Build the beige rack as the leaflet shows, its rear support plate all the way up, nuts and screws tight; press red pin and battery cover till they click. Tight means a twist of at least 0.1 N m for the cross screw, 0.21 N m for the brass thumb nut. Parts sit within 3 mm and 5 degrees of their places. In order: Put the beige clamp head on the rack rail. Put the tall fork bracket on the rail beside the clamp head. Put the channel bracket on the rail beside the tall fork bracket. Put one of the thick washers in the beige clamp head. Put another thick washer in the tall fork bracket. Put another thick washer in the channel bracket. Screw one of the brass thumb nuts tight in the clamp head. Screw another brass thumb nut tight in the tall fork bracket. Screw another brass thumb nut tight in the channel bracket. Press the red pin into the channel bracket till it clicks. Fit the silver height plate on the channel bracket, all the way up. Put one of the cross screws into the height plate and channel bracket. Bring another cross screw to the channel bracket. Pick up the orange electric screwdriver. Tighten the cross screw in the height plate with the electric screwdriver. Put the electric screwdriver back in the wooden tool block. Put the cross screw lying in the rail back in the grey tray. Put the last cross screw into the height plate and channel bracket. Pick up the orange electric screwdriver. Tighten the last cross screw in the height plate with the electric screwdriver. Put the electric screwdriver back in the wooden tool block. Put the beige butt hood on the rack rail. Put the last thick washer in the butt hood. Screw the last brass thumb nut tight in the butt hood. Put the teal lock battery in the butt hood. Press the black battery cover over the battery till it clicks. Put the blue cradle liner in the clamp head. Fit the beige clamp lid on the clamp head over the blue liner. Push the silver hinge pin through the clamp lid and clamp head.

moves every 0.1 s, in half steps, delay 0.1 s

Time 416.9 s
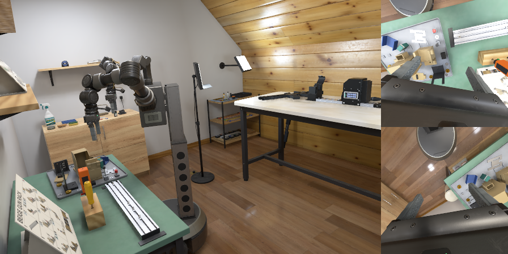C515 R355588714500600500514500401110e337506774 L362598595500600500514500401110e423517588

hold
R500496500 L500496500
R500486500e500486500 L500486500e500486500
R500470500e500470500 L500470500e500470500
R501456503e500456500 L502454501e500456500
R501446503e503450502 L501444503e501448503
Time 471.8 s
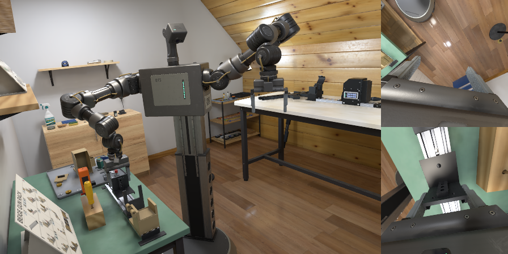C515 R401645543500600500416500446080e352547566 L574564512500600500595500469110e607483563

R526522462
R516524474
R506520490
R500510500
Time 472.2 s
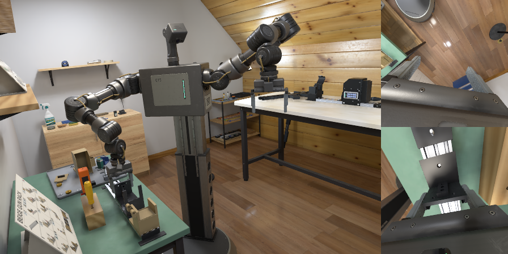C515 R405650537500600499416500446080e358551562 L575564511500600500595500469110e607483563

hold
hold
hold
hold
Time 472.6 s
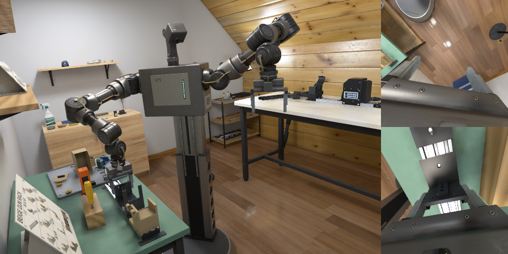C515 R405651537500600499416500446080e358552562 L574564512500600500595500469110e607483563

hold
R500504500
R500512500
R499516502
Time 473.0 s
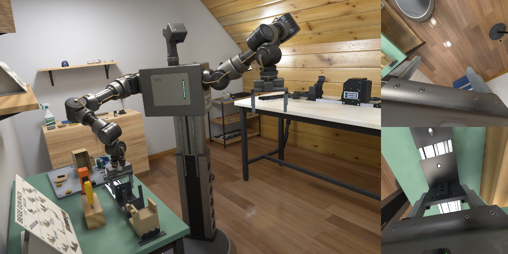C515 R405652537500600499416500446080e358552562 L574564512500600500595500469110e607483563

R500514500
hold
R502502501
hold
hold
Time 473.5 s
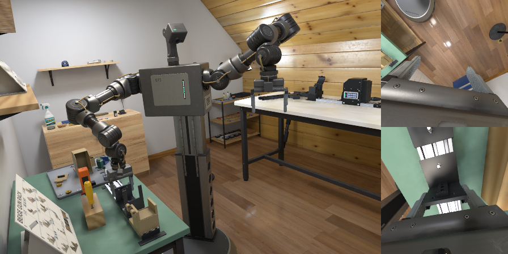C515 R405654537500600499416500446080e359555563 L574564512500600500595500469110e607483563

R500504500500500500514
hold
hold
hold
R500488500
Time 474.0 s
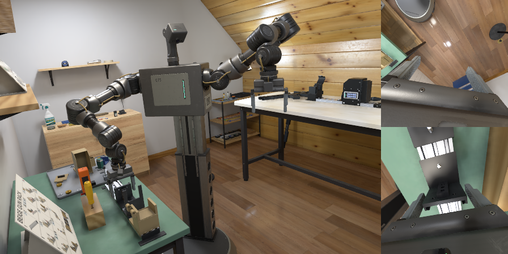C515 R405655537500600499416500446094e359555563 L574564512500600500595500469110e607483563

R499470502e495472497
R500448500
R500432500
R497418510
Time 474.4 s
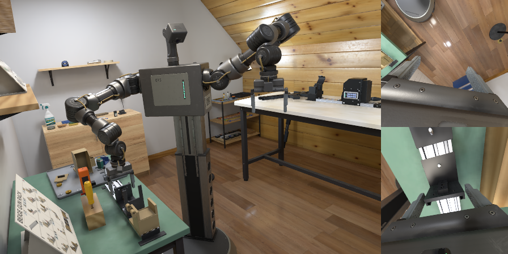C515 R405650537500600499416500446094e358551562 L574564512500600500595500469110e607483563

R486406527
R469418551500498500500
R450450575500496500500
R432490589502494501500
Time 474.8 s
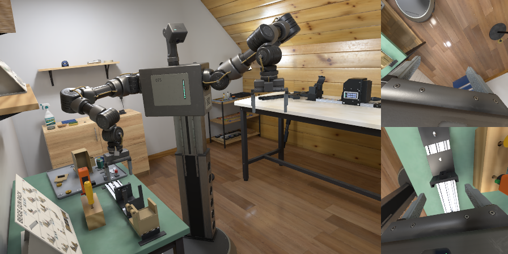C515 R403633541500600498416499445094e352540565 L575564511500600500595500469110e607483563

R417520587502494501500
R407538577503492499500e424518590
R399544563
R395544553502494501500
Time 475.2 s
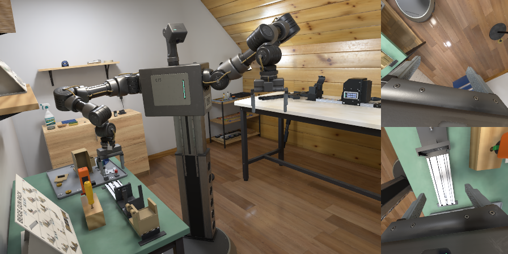C515 R388635557500600499419499442094e338540580 L574564512500600500595500469110e607483563

R390542546500494500500
R388542537500492500500
R386542534500494500500
R384542533500494500500
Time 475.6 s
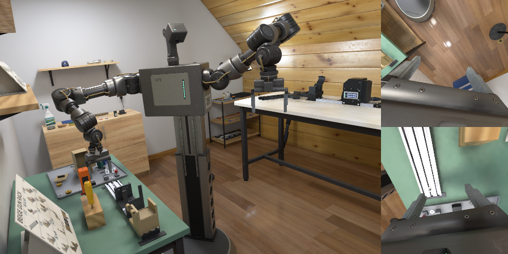C515 R370642565500600500421500439094e326544600 L574564512500600500595500469110e607483563

R385542531500494500500e476504574
R389540533500494500500
R396538533499494502500
R409534534499494502500
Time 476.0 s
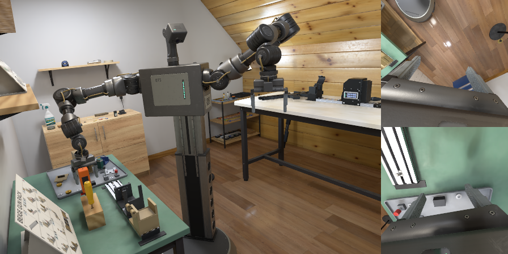C515 R345651572501600500424501435094e321545615 L574564512500600500595500469110e607483563

R427528531
R453518523500496500500
hold
hold
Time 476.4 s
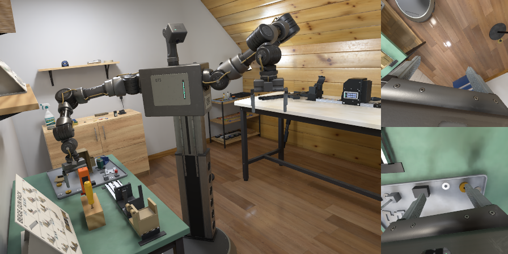C515 R330657578500600500426500433094e319547623 L574564512500600500595500469110e607483563

hold
hold
R500500500
hold
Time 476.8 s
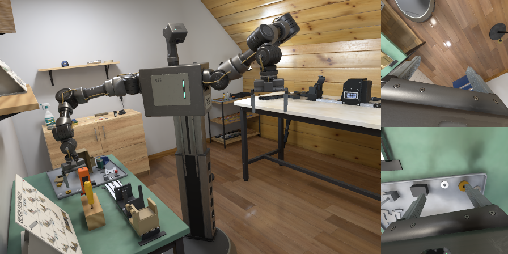C515 R330657578500600500426500432094e319547623 L575564512500600500595500469110e607483563

R499500502500500500460
R500500500500500500460
R500500500500500500460
R501500498500500500460
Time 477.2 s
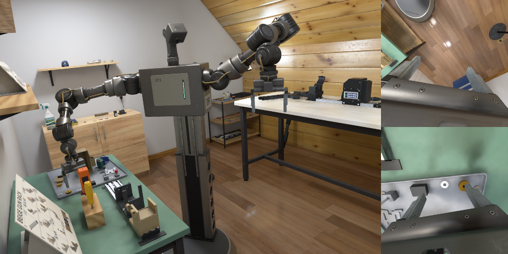C515 R330657579500600500426500432089e319547623 L574564512500600500595500469110e607483563

R500500500500500500460
R500500500500500500471
hold
hold
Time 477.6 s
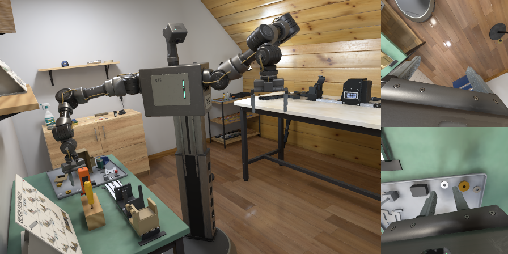C515 R330657578500600500427500432031e319547623 L574564512500600500595500469110e607483563

R500506500
R501520498
R501534498500502500500
R501544498
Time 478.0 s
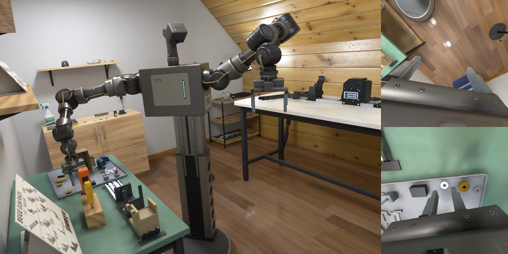C515 R330659578500600500426500432031e320547622 L574564512500600500595500469110e607483563

R499542497
R500536500
R500522500
R500510500
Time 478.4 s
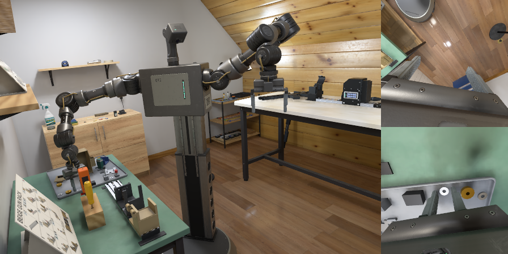C515 R330667578500600500426500433031e321552619 L574564512500600500595500469110e607483563

hold
hold
hold
R500504500
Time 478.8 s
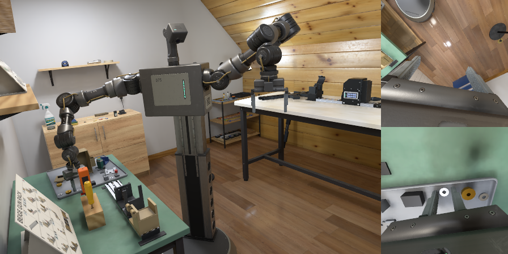C515 R330667578500600500426500433031e321552619 L575564512500600500595500469110e607483563

R500502500
hold
hold
R500502500500500500482
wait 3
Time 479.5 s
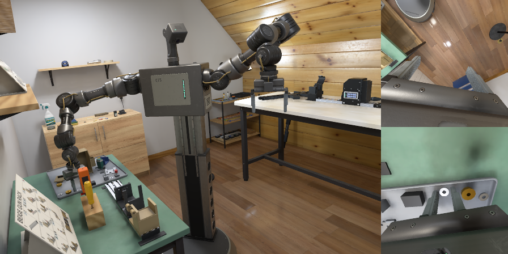C515 R330667578500600500426500433022e321552619 L575564512500600500595500469110e607483563

hold
hold
R500492500
R500476500
R504452498e493470512
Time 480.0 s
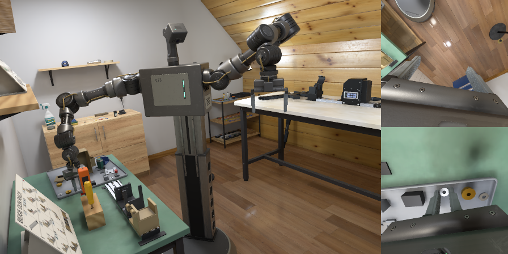C515 R330666578500600500426500433021e321552619 L574564512500600500595500469110e607483563

R513432494e492460514
R533428487500502500500e495460501
R561438476500506500500e501472479
R584462467502506501500e508492456
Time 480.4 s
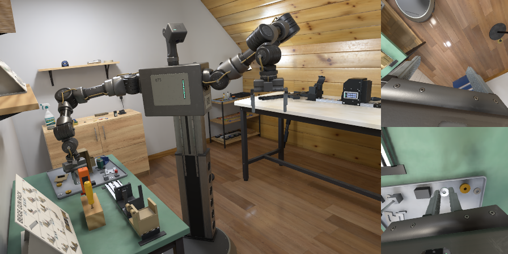C515 R334654576500600499425499434021e319546622 L574564512500600500595500469110e607483563

R597486460502508501500e516508435
R600506458501508498500e524518421
R602514459501508498500
R598512461501506498500
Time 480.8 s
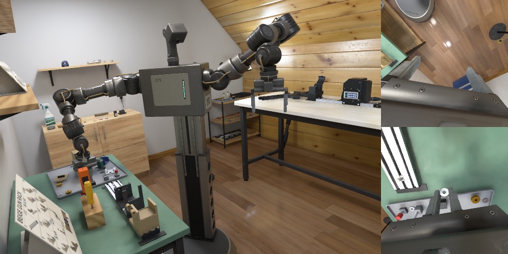C515 R352652569500600500422500438021e322546610 L574564512500600500595500469110e607483563

R595510464500506500500
R580508469498506499500
R562508475498506499500
R538506483
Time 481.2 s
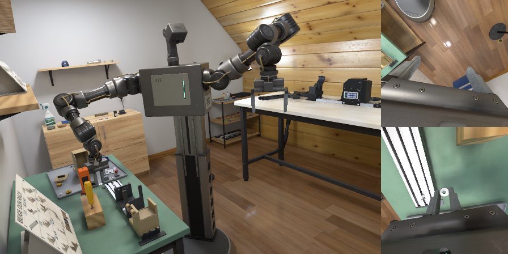C515 R369654562500600500419500441021e329550596 L575564512500600500595500469110e607483563

R519504493
hold
hold
hold
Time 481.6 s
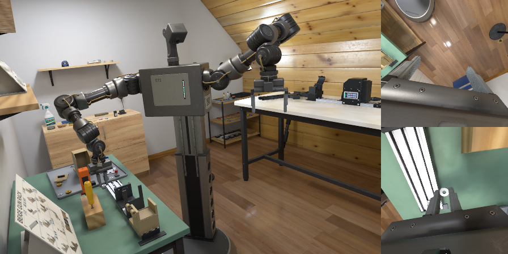C515 R373654560500600500419500442021e332552591 L574564512500600500595500469110e607483563

B500500501
B500500509
B500500521
L502500501 B500500528
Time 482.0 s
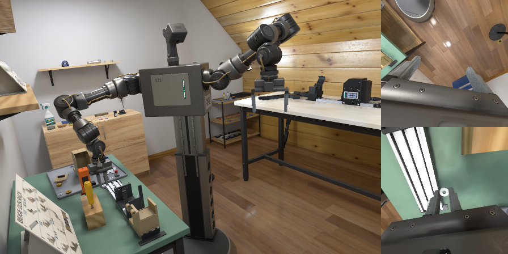C515 R373655560500600500419500441021e332552591 L575564512500600500595500470110e607483564

B500500521
R502498501
hold
R496502500500500500500
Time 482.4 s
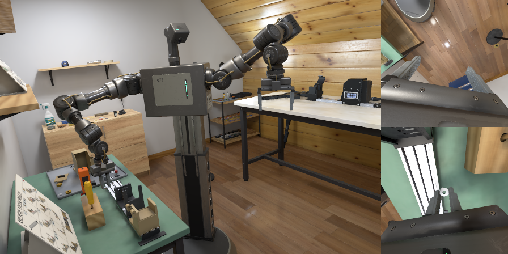C515 R378654554500600500423500437021e335552582 L583564518500600500597500475110e611483572

hold
R500500500
hold
hold
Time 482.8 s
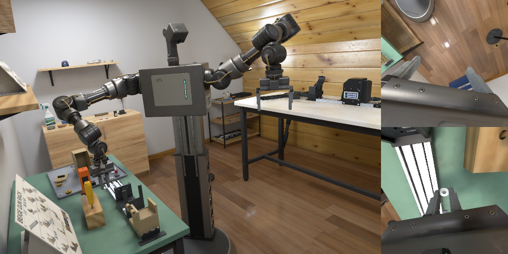C515 R377655554500600500422500437021e335552582 L582564518500600500597500475110e611483571

L500500500
hold
hold
R500498500
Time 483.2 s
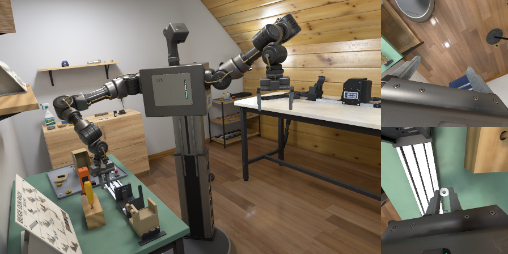C515 R378654554500600500422500437021e335552582 L582564518500600500597500475110e611483571

R506486494
R514468485
R524446475500502500500
R532428466
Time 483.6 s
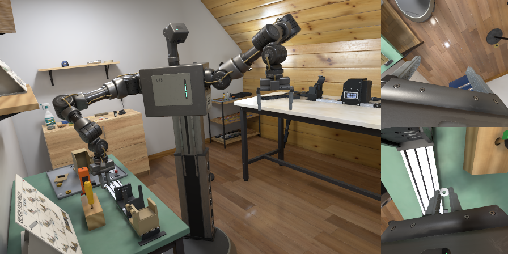C515 R379651552500600500422500437021e335551581 L582564518500600500597500475110e611483571

R542420453
R551420442502502501500
R564436429502504501500
R573454418500506500500
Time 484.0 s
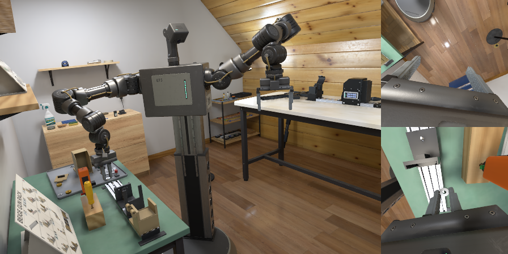C515 R387636543500600500421500438021e340542573 L582564518500600500597500475110e611483571

R581466413500506500500e582472423 Le500500500
R579468412500506500500e588458425
R579468412e592454430
R579468412498504499500
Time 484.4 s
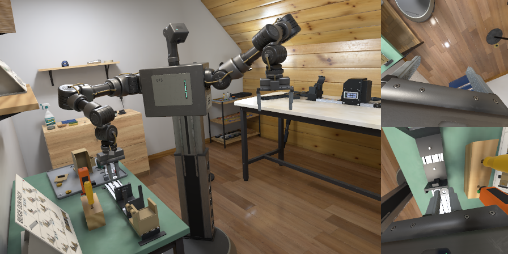C515 R402629527500600501419500441021e355536559 L582564518500600500597500475110e611483571

R581470413498504499500
R579476412498506499500
R579496412499506502500
R577520416
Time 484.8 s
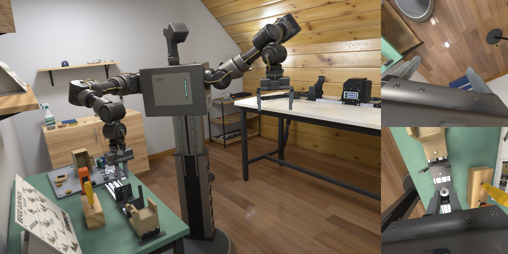C515 R418624510501600500417501444021e373531548 L582564518500600500597500475110e611483571

R570548423499504502500
R559568433498504499500
R537588459
R516596482
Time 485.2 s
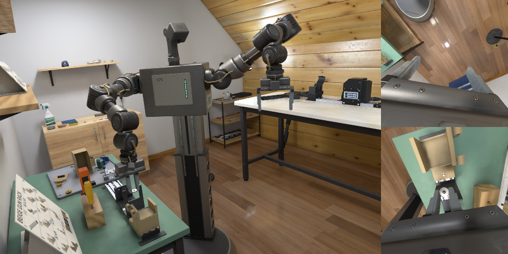C515 R431633495500600501416501446021e396538541 L582564518500600500597500475110e611483571

R500588496
R497568501
R496540502
hold
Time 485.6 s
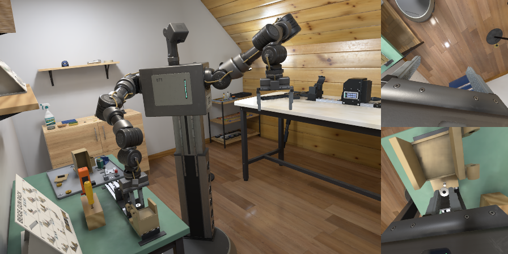C515 R432648494500600500416500447021e404550541 L582564518500600500597500475110e611483571

hold
hold
hold
R496514502
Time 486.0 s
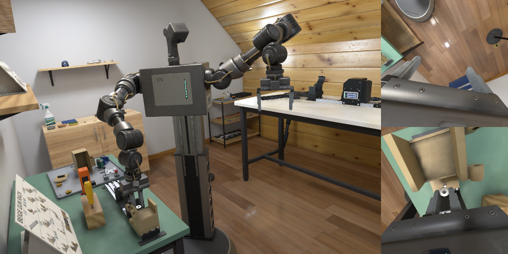C515 R432649494500600500416500446021e404551541 L582564518500600500597500475110e611483571

R495530504
R497542505
R498540503
R499532502
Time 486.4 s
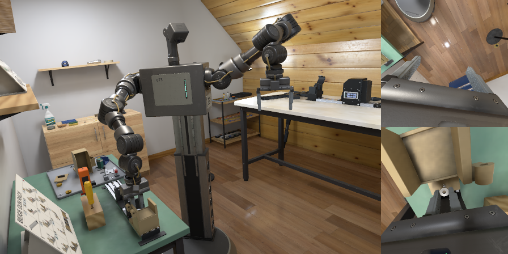C515 R432655495500600500416500446021e405555542 L582564518500600500597500475110e611483571

R499524502
R500512500
hold
hold
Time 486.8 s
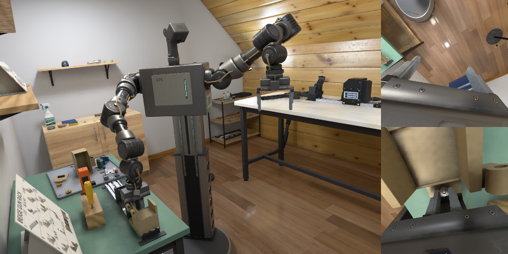C515 R431659495500600500416500446021e407558542 L582564518500600500597500475110e611483571

R500510500
R500518500
R499516502
R500506500
hold
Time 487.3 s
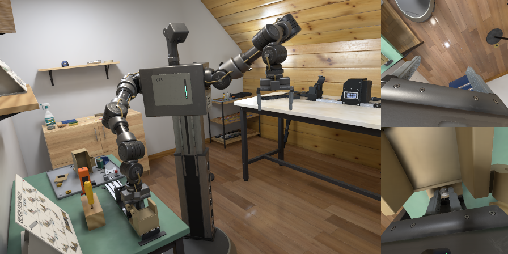C515 R431661495500600500416500446021e409560543 L582564518500600500597500475110e611483571

hold
R500502500500500500510
hold
hold
hold
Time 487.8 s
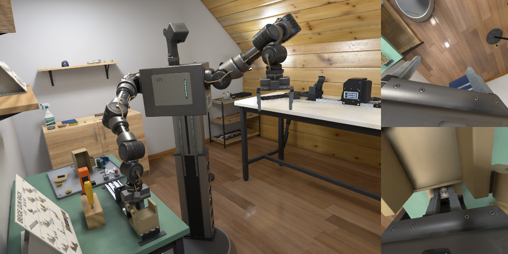C515 R431661495500600500416500446026e409560543 L582564518500600500597500475110e611483571

R499498502
R499482502
R498460499
R498432499
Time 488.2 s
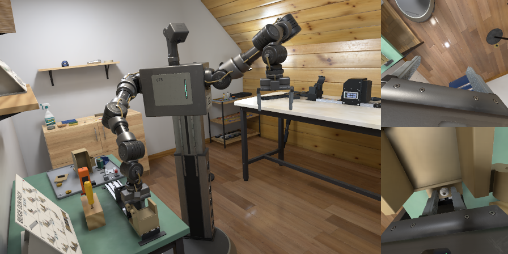C515 R431661495500600500416500446031e408559543 L582564518500600500597500475110e611483571

R500412500
R499392502
R497382505
R485384521500508500500
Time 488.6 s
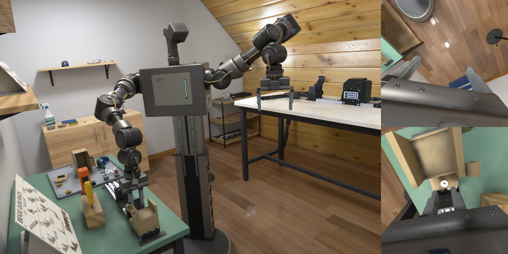C515 R431645495500600499416500446031e401548541 L582564518500600500597500475110e611483571

R469400544501516498500e423422512
R449430569503524499500e401436524 Le499502502
R431458587503532499500e396444533
R418488600502536501500e385472543
